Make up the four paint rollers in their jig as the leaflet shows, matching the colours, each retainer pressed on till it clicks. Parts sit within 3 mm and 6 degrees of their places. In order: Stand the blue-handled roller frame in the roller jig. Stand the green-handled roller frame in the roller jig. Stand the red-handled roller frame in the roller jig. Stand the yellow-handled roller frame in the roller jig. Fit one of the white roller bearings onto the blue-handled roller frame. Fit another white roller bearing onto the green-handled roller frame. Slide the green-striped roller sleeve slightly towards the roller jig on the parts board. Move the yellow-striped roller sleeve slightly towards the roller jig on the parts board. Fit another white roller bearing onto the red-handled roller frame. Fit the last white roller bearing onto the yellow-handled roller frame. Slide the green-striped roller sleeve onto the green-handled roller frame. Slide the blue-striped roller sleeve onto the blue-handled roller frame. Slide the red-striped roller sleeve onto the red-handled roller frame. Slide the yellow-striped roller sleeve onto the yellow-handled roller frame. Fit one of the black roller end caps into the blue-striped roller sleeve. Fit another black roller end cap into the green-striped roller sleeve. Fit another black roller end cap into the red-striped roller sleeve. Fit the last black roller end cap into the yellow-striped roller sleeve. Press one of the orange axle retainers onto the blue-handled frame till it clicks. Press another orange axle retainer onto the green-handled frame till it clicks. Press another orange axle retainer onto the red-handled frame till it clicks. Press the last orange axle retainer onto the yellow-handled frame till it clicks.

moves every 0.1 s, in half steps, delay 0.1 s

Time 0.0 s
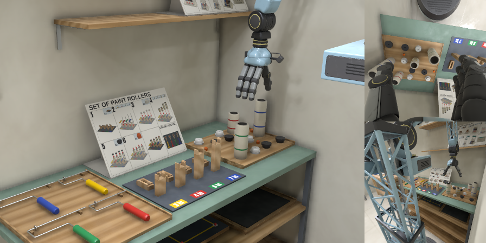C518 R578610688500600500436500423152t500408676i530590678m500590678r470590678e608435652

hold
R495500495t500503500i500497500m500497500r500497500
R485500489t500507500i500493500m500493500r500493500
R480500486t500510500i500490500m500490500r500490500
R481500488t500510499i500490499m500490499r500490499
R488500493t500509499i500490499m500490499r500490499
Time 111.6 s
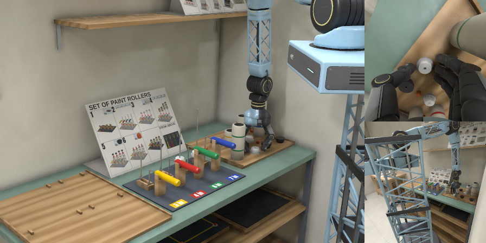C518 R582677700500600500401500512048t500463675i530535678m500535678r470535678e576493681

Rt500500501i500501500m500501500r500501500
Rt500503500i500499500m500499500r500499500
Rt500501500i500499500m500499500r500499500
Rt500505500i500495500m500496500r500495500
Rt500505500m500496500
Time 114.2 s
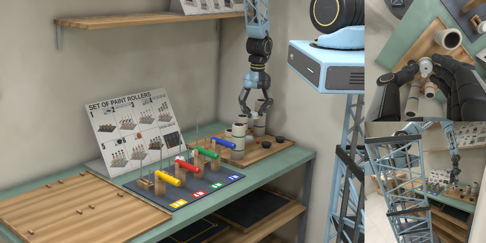C518 R577633697499600501400499507032t500473676i530523677m500528678r470523677e561456658

R427428460500482498500m500493498
R416444452500480498500
R412458449498478499500
R407474446498476500500t500504499m500494499e446480429
R403484447500476500500e449488432
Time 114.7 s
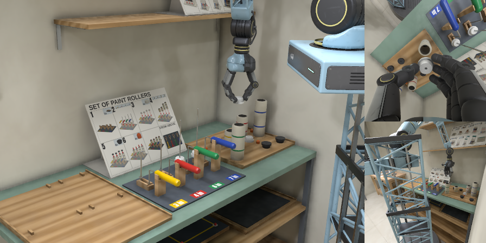C518 R557615685500600500401500489031t500474676i530522677m500528678r470522677e548441637

R402492445500476500500t500503499i500501501r500501501e452494438
R404496445498474500500m500494499
R405500447498474500500
R403500447500476500500t500502500m500495499
R402500445500476500500
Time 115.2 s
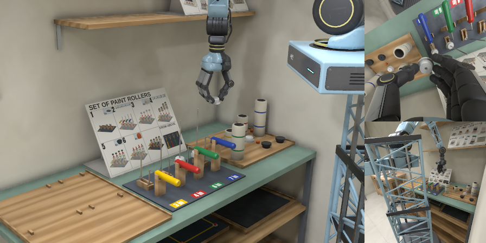C518 R532613670500600500406500466032t500473676i530523678m500528679r470523678e535440620

R402502445500476500500t500501500e454510439
R405508447500476500500i500501500m500496499r500501500e453516443
R405516447500476502500e455522451
R407528448500476502500m500497499e458530461
R410540450500478500500
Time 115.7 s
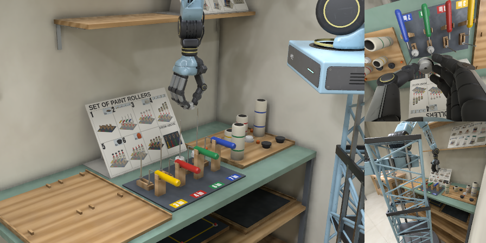C518 R506615656500600500416500446032t500472676i530524678m500528679r470524678e523443605

R417552454500478500500
R424560459500480502500
R438562466500484502500m500496499
R453554474500488502500
R469540481500492502500
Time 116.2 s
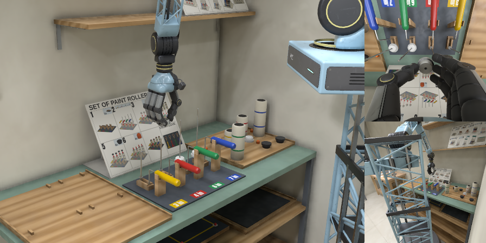C518 R484629644500600500427500431032t500472676i530524678m500528679r470524678e511457598

R481526488500496502500
R493512496
hold
hold
hold
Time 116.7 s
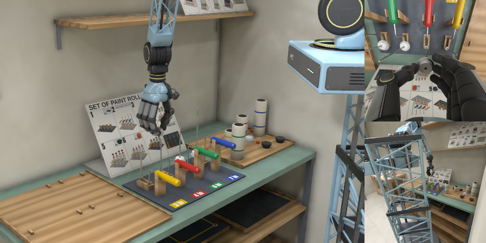C518 R479635641500600500430500429032t500472676i530524678m500528679r470524678e507462598

hold
R501500498
R505500495
R506500492
R508500492500498502500e502496501
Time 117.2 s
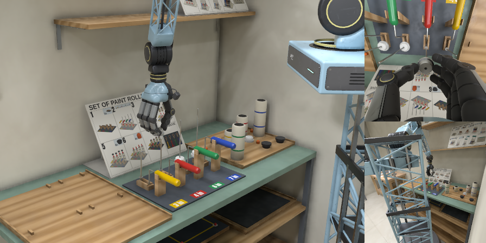C518 R480635640500600500430500429032t500472676i530524678m500528679r470524678e508462598

R508502492
R510502491
R510502491
R508502492498500500500
R508502492
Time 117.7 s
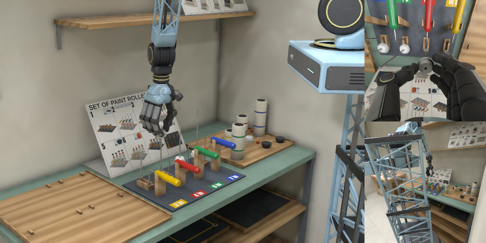C518 R482636638499600500431499428032t500472676i530524678m500528679r470524678e508461599

R507502496
R504504499
R500508500
R500510500
R500510500
